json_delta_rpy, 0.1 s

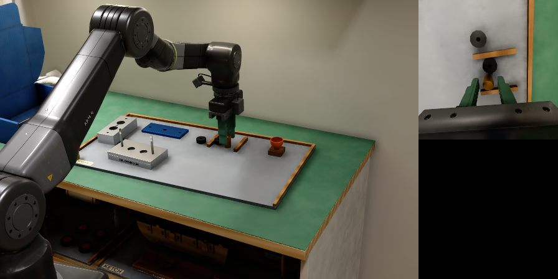R 763 -183 41, 0 0 -100, 98 -20 0, 34. Camera -561 -582 720, 85 29 -44, 30 -95 -4

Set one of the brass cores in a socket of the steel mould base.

{"arm": {"position": {"x": 0.3, "y": 0.7, "z": 0.1}, "grip": 0.13}}
